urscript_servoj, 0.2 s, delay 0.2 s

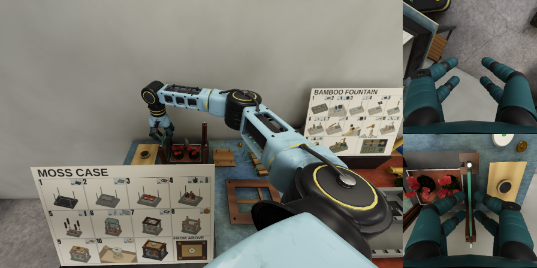R joints 83 32 -86 65 85 -85 -19, 596 -214 176, 3 2 -100, 62 78 3, 12, tips 18 -14 131, 19 14 131, -19 15 131, -19 -14 131. L joints 124 76 -123 104 -83 88 109, 444 394 252, 1 0 -100, 10 100 0, 36, tips 19 26 131, 19 -26 131, -19 -26 131, -19 26 131. Torso joints 752. Base. Head -39 44. Camera 119 -50 656, 56 -45 -70, -62 -78 0
servoj([1.4525, 0.5622, -1.5078, 1.1292, 1.4837, -1.4908, -0.3313]) # right
rq_move(227) # right
set_thumb([0.018, -0.014, 0.131]) # right
set_index([0.019, 0.014, 0.131]) # right
set_middle([-0.019, 0.015, 0.131]) # right
set_ring([-0.019, -0.014, 0.131]) # right
servoj([2.1662, 1.3310, -2.1435, 1.8097, -1.4413, 1.5403, 1.9110]) # left
rq_move(174) # left
set_thumb([0.019, 0.026, 0.131]) # left
set_index([0.019, -0.026, 0.131]) # left
set_middle([-0.019, -0.026, 0.131]) # left
set_ring([-0.019, 0.026, 0.131]) # left
set_torso([0.752])
set_base([0.000, 0.000, 0.0000])
set_head([-0.6746, 0.7691])

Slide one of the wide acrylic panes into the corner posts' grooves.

servoj([1.4625, 0.5604, -1.5018, 1.1263, 1.4872, -1.5057, -0.3332]) # right
rq_move(224) # right
set_thumb([0.018, -0.015, 0.131]) # right
set_index([0.019, 0.015, 0.131]) # right
set_ring([-0.019, -0.015, 0.131]) # right
set_ring([-0.019, 0.025, 0.131]) # left
set_base([0.000, 0.000, -0.0001])
